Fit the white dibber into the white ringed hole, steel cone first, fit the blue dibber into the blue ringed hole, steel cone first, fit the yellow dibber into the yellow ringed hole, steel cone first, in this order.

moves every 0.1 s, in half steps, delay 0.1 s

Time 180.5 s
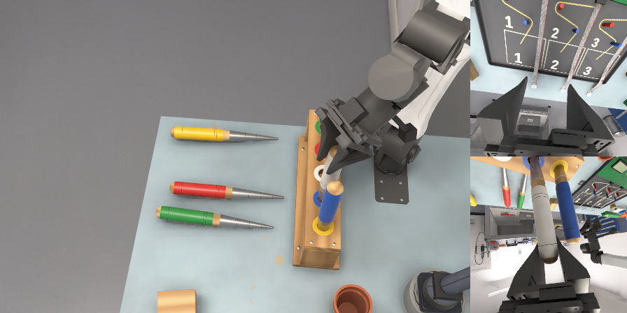C559 R526681355430562464544497410026 L475721255499600501491501400075

R503396518
R507412540
R512448566504498498500
R519484583
R518510569504490498500
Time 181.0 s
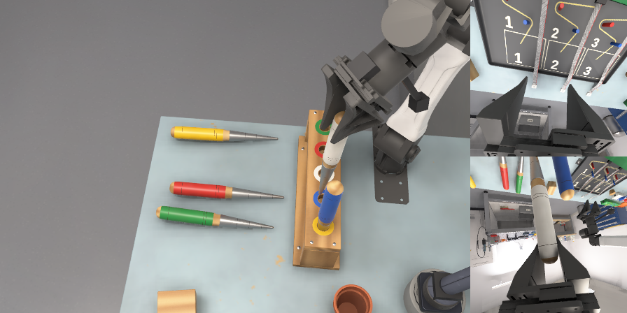C559 R524662360428560465541496409026 L475721255499600501491501400075

R511518542500488504500
hold
hold
hold
hold
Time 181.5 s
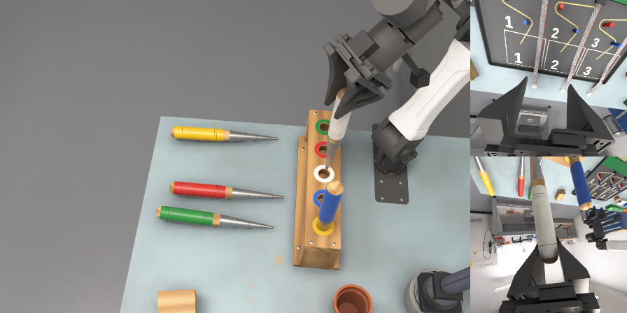C559 R527667369430563465543498410026 L475721255499600501491501400075

R482494489494496510500
R480506493494498508500
R482516495494500508500
R486518492
R488518490492500510500
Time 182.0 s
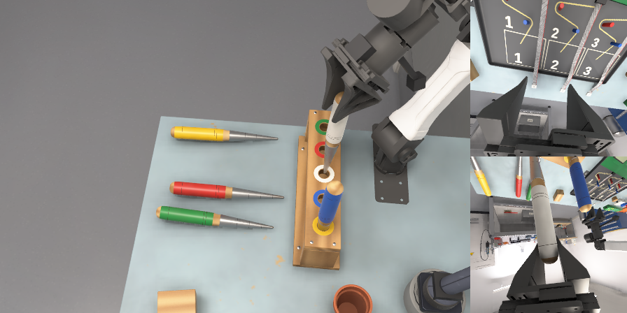C559 R527670369431563465543497410026 L475721255499600501491501400075

R488516490
R486506490
hold
hold
R484484489
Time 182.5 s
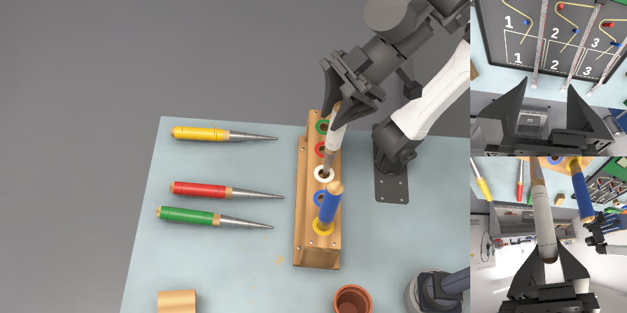C559 R527675369431563465543497410026 L475721255499600501491501400075

R486486490
R488500492
R490514494496500508500
R492532494
R490544494496498510500
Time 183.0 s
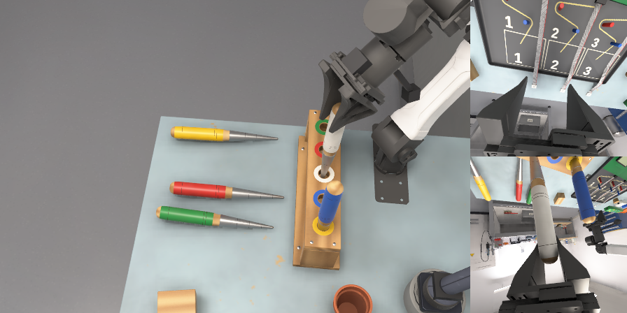C559 R527677369430562464543497410026 L475721255499600501491501400075

R486544494494498512500
R484538493
R484530491
R486522490
R486516490
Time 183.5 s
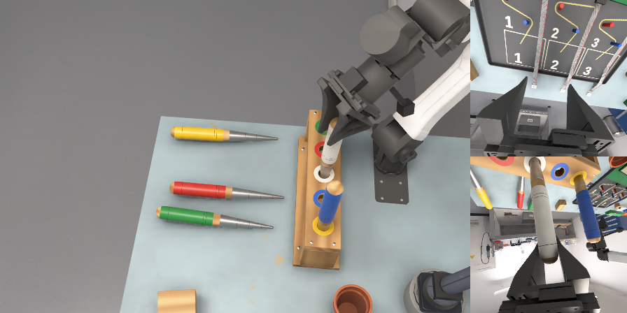C559 R527687370430562464543497410026 L475721255499600501491501400075

R488512490
R488504490
hold
hold
R496496498500500502523
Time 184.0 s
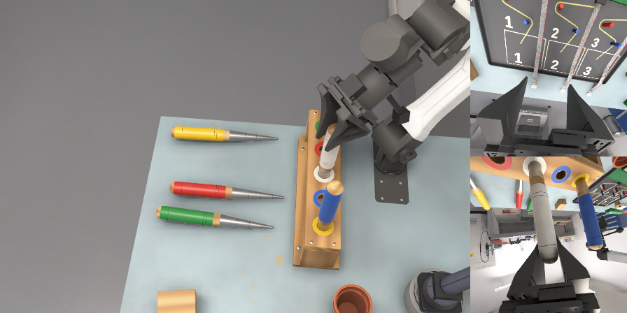C559 R527691369428559463543496410026 L475721255499600501491501400075

R500496500500498500500
hold
R504494502
R514488504502498496500
R526474511504500494500
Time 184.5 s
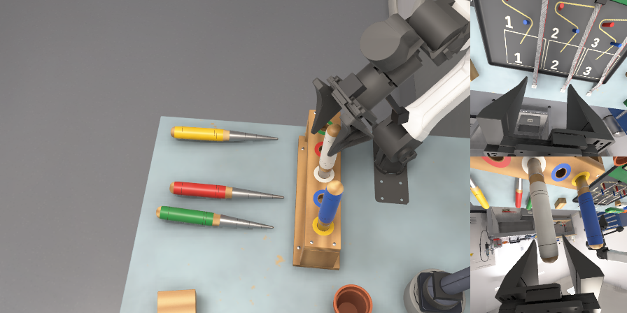C559 R526690369428558463543496410049 L475721255499600501491501400075

R535454517
R541442525504504492500
R541446527
R539460523
R531482517504504490500
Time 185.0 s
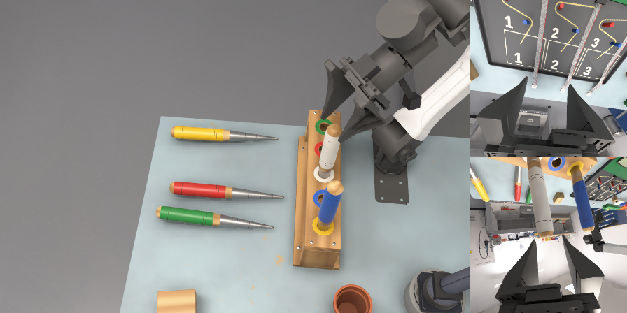C559 R530679371427557462544496410049 L475721255499600501491501400075

R524498513
hold
hold
R500492498500506498500
R492476486500506502500
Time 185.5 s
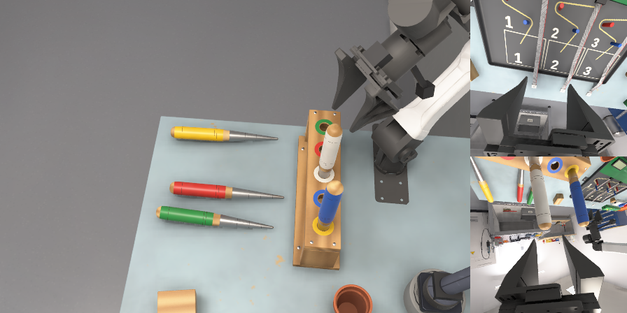C559 R533677372429560463543496410049 L475721255499600501491501400075

R481456463500512506500
R470450443500518508500
R465466419498526512500
R465490403493534516500
R475518405491536518500
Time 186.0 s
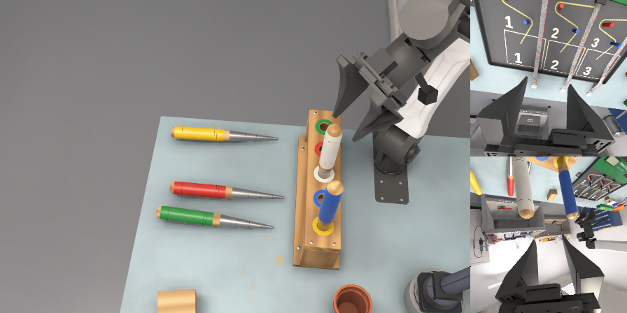C559 R532671362429559461546497411049 L475721255499600501491501400075

R483534413491536520500
R490534434489532520500
R492526452489526518500
R491512472
R488500486490516512500
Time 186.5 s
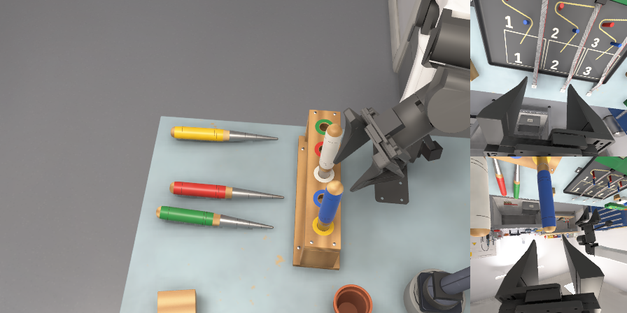C559 R532678346422554470536501407049 L475721255499600501491501400075

hold
hold
R490508496494500500500
R490524492494496496500
R486538488492492496500
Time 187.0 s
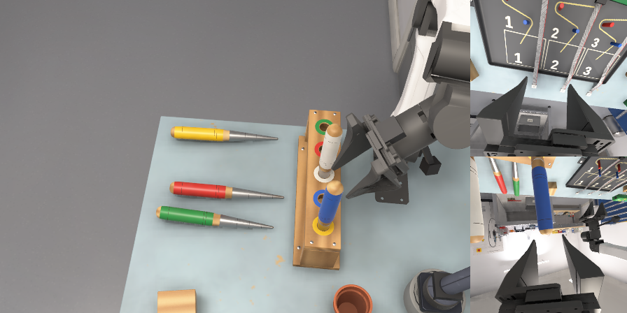C559 R531679345418550473531500405049 L475721255499600501491501400075

R483546481492490496500
R479546477
R479538473
R483522473
hold
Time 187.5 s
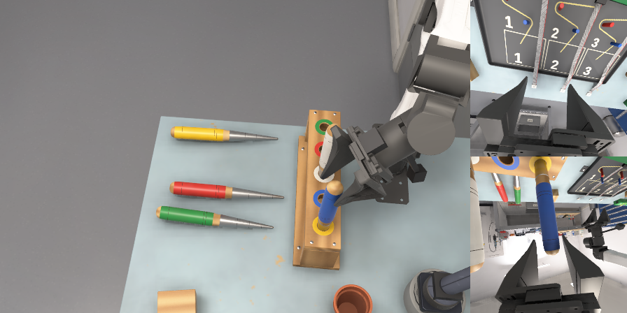C559 R527689345420552472532498405049 L475721255499600501491501400075

R495498482
hold
hold
R500498494498498500460
R500498494498498500460
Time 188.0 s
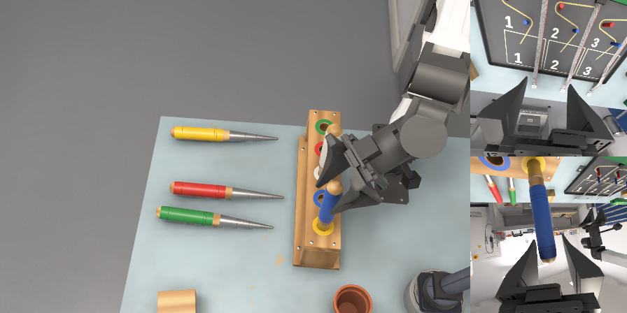C559 R526690343420551469533496406048 L475721255499600501491501400075

R500498496498498500462
hold
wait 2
R500482496500498500500
R500460498
R500432498
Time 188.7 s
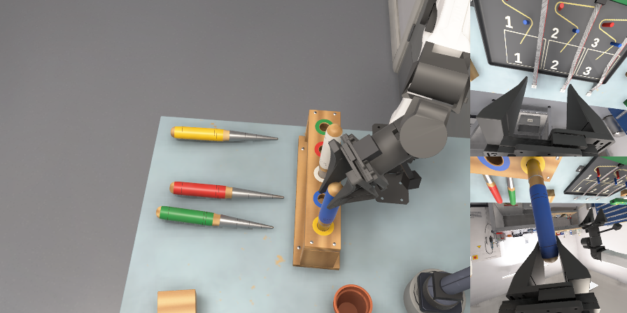C559 R526689343420552469534496406027 L475721255499600501491501400075

R496406500
R496392502500500502500
R496384508
R499394526500508502500
R500412552500516500500
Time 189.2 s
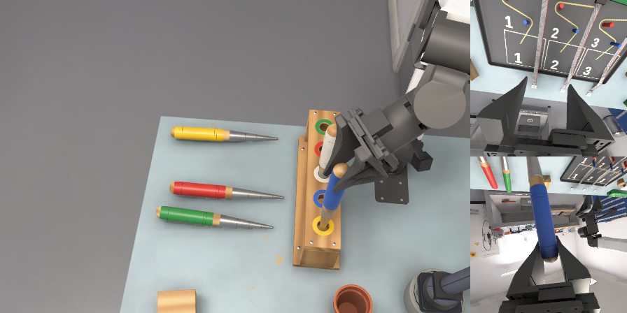C559 R525668342419549468534494406027 L475721255499600501491501400075

R507450580504522500500
R509484598506526498500
R507508584504522500500
R500516558498518504500
R495514528
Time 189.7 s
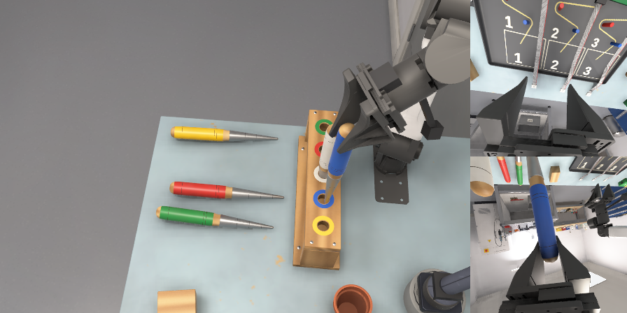C559 R527662354417550475525494403027 L475721255499600501491501400075

R492504508492508506500
hold
R488484494
hold
R488492496492502504500
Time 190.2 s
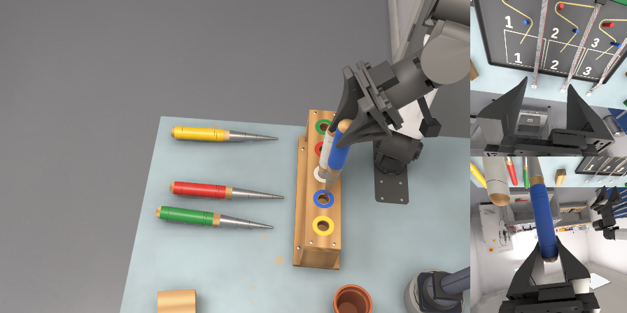C559 R527665357417551478523495403027 L475721255499600501491501400075

R486500498492498504500
R486508498490496502500
R488512494
R490514488490494504500
R493514484488498506500
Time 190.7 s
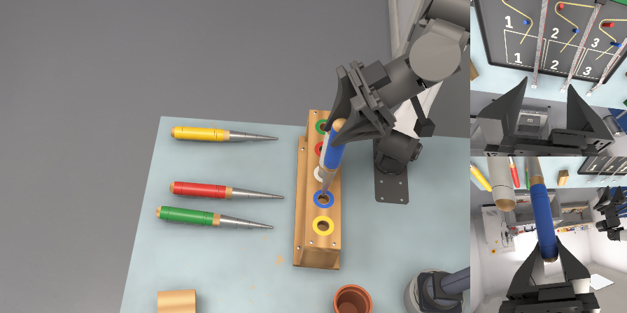C559 R526669359417552478522494403027 L475721255499600501491501400075

R493512484
R490508486488502508500
R490500488488504508500
hold
hold
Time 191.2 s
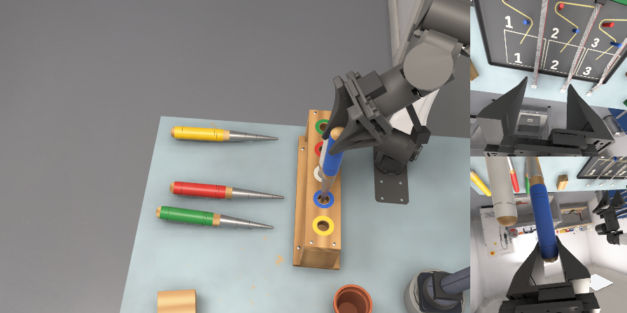C559 R526674358418551476523493403027 L475721255499600501491501400075

hold
R490498492
R492514492
R494532492492504508500
R494544492
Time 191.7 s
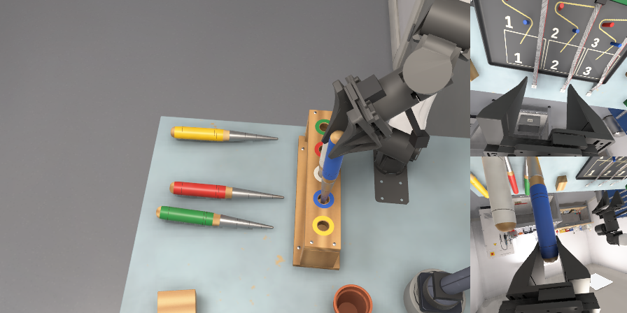C559 R526676358418551476523492403027 L475721255499600501491501400075

R492544490490504510500
R488538488
R488528486
R488518488
R488512488490504510500
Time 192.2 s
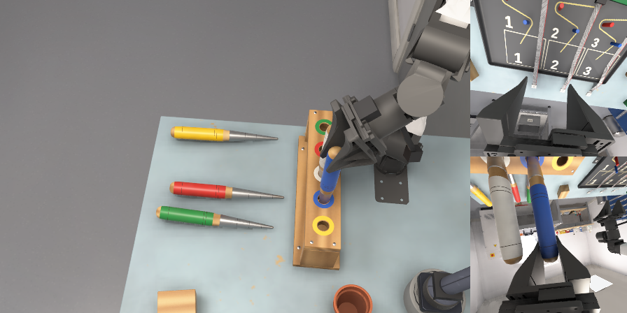C559 R527688357417551476523493403027 L475721255499600501491501400075

R490508490
R490502490
hold
hold
hold
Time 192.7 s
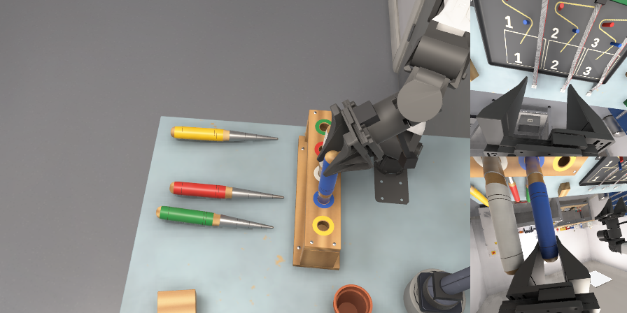C559 R526690357415547477522492403027 L475721255499600501491501400075

R496496494494502502511
R498494498496502502500
hold
R500494500
R504486504502502500500
R512472508504502498500
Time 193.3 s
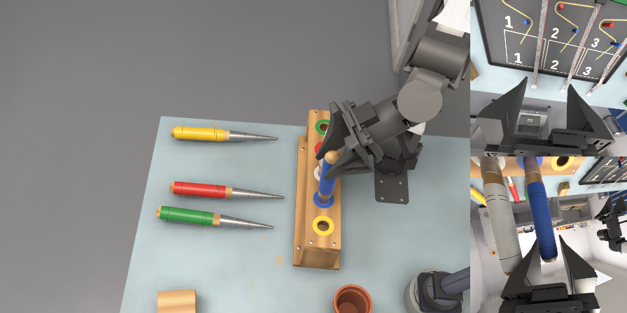C559 R526689357415547476522491403038 L475721255499600501491501400075

R520454515
R525440519
R525442523
R521454525
R515476525
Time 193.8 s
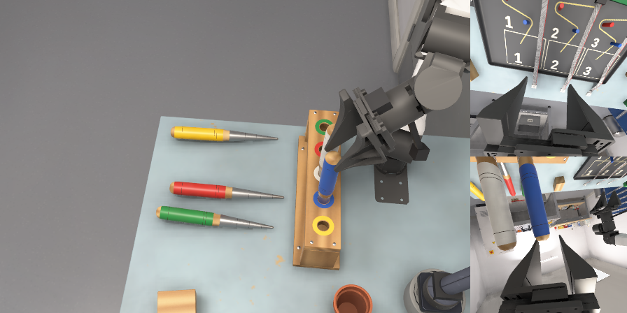C559 R529679356415546474524490404038 L475721255499600501491501400075

hold
hold
hold
R495496516508502498518
R489486522512502496500
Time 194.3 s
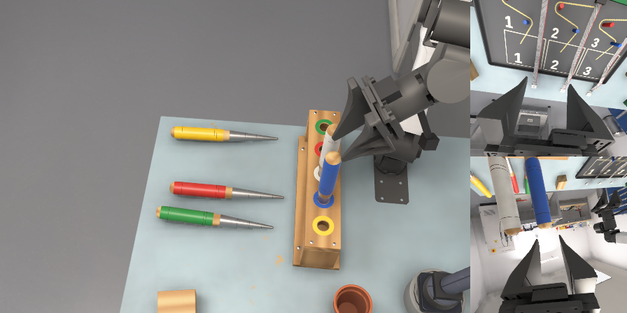C559 R531676358415548476523492403038 L475721255499600501491501400075

R477468539520504493500
R468458555528508487500
R460456573539510481500
R453464584545510473500
R447480588547508466500
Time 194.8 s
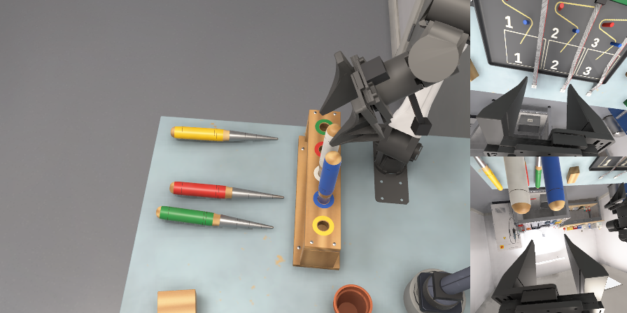C559 R523668367415552491511501401056 L475721255499600501491501400075

R443498586543504457500
R433518578538502451500
R426536570530500447500
R416556563522498445500
R410572559512496444500
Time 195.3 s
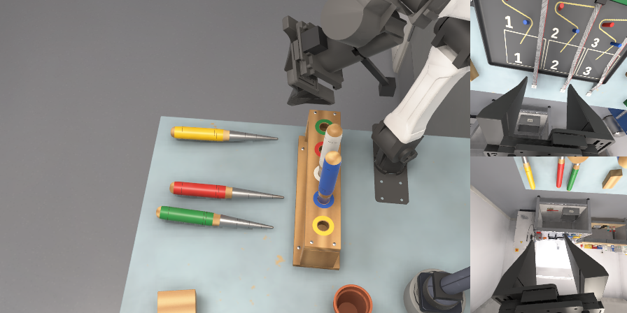C559 R508666383429569515500521402056 L475721255499600501491501400075

R408586557504496448500
R406596551496498452500
R408606549491498458500
R408614547487500462500
R416620547485500465500
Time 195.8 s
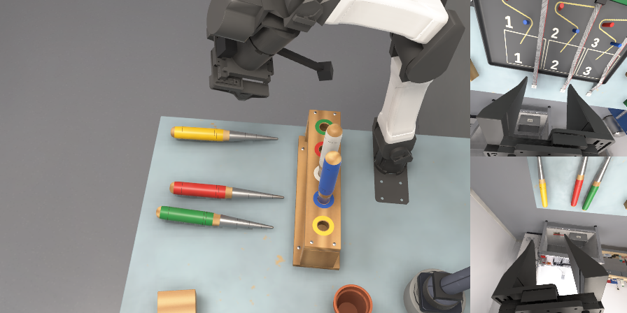C559 R491681394452585520502524403056 L475721255499600501491501400075

R420622545483502467500
R430630544481502469500
R439636540481504471500
R453646534479506469500
R463650531479506471500
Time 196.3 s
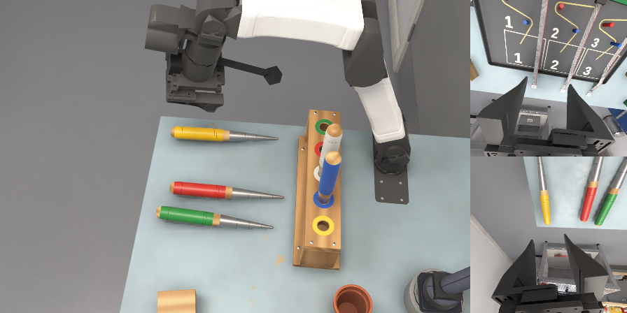C559 R477707405477596513502514401056 L475721255499600501491501400075

R469646525479506473500
R473630521481506477500
R473602515484504485500
R476572511488504492500
R482540505
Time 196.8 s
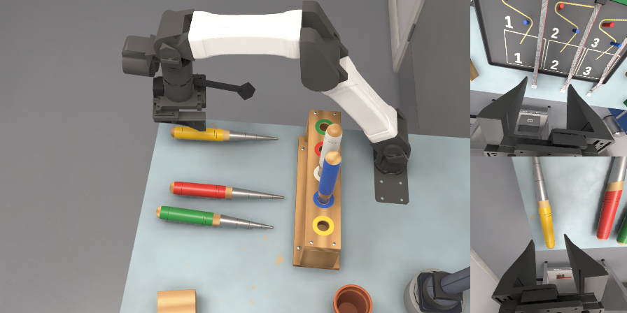C559 R472733411495600504498504400056 L475721255499600501491501400075

hold
R492508498
hold
R496506498
R500512500496502496500
R502520500496506490500
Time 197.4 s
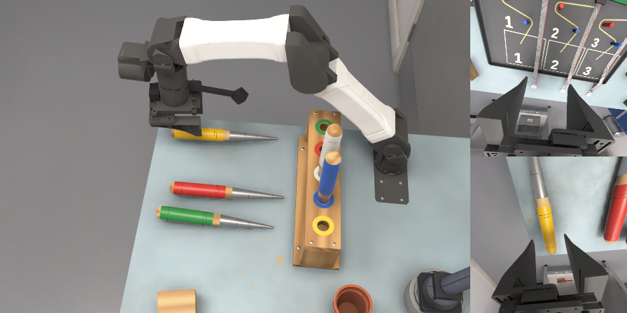C559 R471736411496600502497502400056 L475721255499600501491501400075

R504534502496510486500
R506544500495510482500
R510550498495510480500
R508552498495508482500
R510548496495506484500
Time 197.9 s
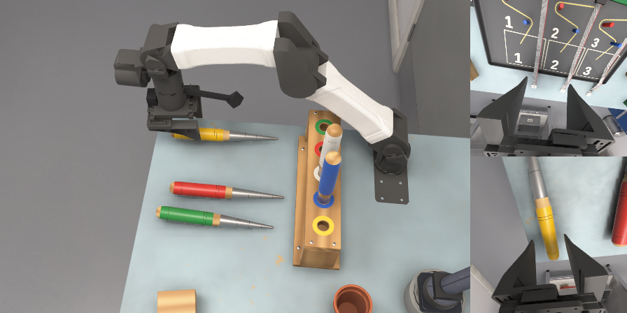C559 R470742412502600501494501400056 L475721255499600501491501400075

R510540496496504486500
R508526496496502492460
R504514496498502494460
R504506498498502498460
R502506498498502498473
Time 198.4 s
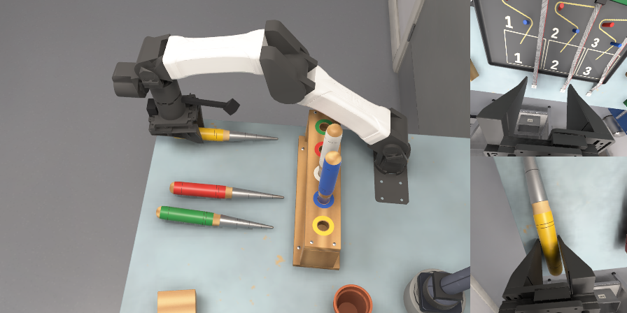C559 R471748412509600499492500400027 L475721255499600501491501400075

hold
hold
R504486496500502502500
R504464496500502508500
R502434498503502516500
R494404500507498524500
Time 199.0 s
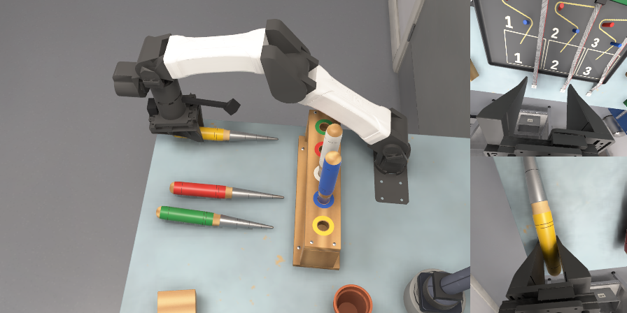C559 R471746412506600500492500400027 L475721255499600501491501400075

R478388501511492532500
R460382503517486539500
R442386504521482543500
R432388506525478545500
R428388504529478545500
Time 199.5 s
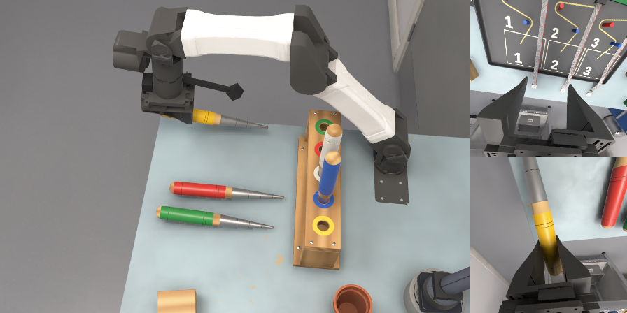C559 R465727411484599506497505400027 L475721255499600501491501400075

R428386502530478547500
R430378496530478547500
R434372490530480547500
R443362480530482549500
R453356470530484549500
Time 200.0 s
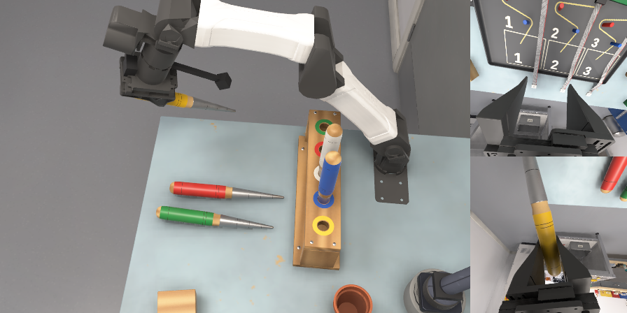C559 R452707408456588515506520402027 L475721255499600501491501400075

R465350463530486551500
R471344455528488551500
R482340447526490553500
R492338440524492553500
R510342434518496553500
